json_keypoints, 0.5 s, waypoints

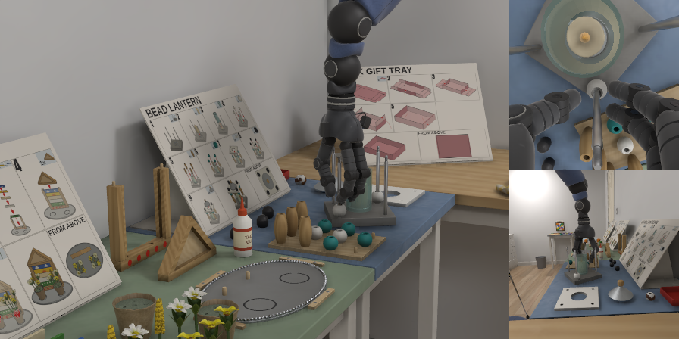R 568 -566 78, 2 0 -100, -57 82 -1, 30, tips 0 -27 177, 15 25 178, -15 26 178. Base. Camera 729 1198 538, 1 -97 -23, -100 -1 -2
{"arm": {"points": [564.9, -566.5, 197.9, 581.9, -587.0, 78.3, 553.3, -545.8, 77.7], "thumb": [0.0, -27.0, 176.8], "index": [15.2, 25.3, 177.8], "middle": [-15.2, 25.8, 178.4]}, "base": [0.0, 0.0, 0.000]}

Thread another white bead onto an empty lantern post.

{"arm": {"points": [570.7, -558.7, 290.7, 586.7, -577.6, 170.7, 554.8, -539.1, 170.8], "thumb": [0.0, -27.1, 176.8], "index": [15.2, 25.0, 177.8], "middle": [-15.2, 26.0, 178.3]}}
